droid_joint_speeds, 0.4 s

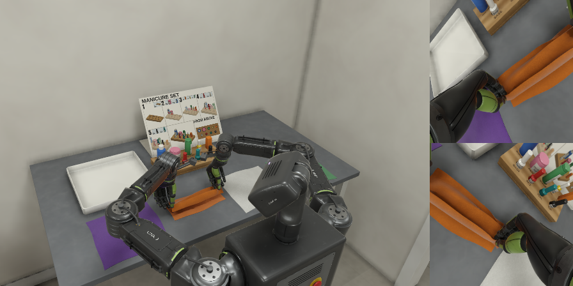R joints 98 28 -96 76 88 -80 42, 554 -132 48, -41 -5 -91, 90 10 -41, 0, tips 15 42 125, 24 51 126, 3 50 125, -13 47 122, -28 49 110. L joints 94 25 -90 81 82 -85 56, 538 91 49, -39 0 -92, -92 -1 39, 0, tips 15 -44 122, 21 -56 125, 4 -52 123, -12 -50 122, -28 -53 109. Torso joints 275. Base. Camera -419 518 967, 72 -46 -51, -52 -86 5

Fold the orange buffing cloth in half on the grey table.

[-0.01, 0.03, 0.00, 0.05, 0.02, -0.03, 0.02, 1.00, 0.000, 0.000, 0.000, 0.000, 0.000, 0.000, 0.000, 0.000, 0.000, 0.000, 0.000, 0.000, 0.000, 0.000, 0.000, -0.01, 0.02, 0.00, 0.05, 0.01, -0.02, 0.03, 1.00, 0.000, 0.000, 0.000, 0.000, 0.000, 0.000, 0.000, 0.000, 0.000, 0.000, 0.000, 0.000, 0.000, 0.000, 0.000, 0.000, 0.000, 0.000, 0.000]
